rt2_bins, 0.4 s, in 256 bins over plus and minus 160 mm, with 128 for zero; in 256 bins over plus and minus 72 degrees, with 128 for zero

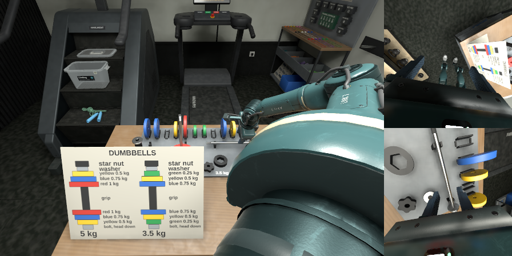R 341 -682 97, 27 -27 -92, 61 -69 38, 42. L 547 180 496, 0 0 -100, 0 -100 0, 110. Base. Head -49 39. Camera 86 -65 657, 51 -59 -63, -75 -66 0

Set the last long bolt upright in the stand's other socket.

0 129 124 118 127 129 128 185 128 128 128 128 128 128 0 128 128 128 128 128
